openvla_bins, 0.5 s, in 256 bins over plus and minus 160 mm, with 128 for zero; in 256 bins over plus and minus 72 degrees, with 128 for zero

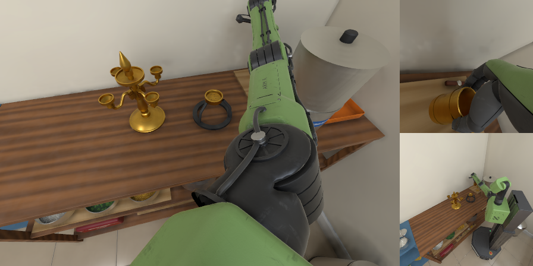R 299 -380 756, 22 68 70, 60 -66 45, 52, tips 16 12 124, 24 79 125, 7 77 125, -10 43 56. Base. Camera 583, 0 -56 -83

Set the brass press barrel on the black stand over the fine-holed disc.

128 107 97 128 128 128 97 128 128 128 128 128 128 128 128 128 128 128 128 128 128 128
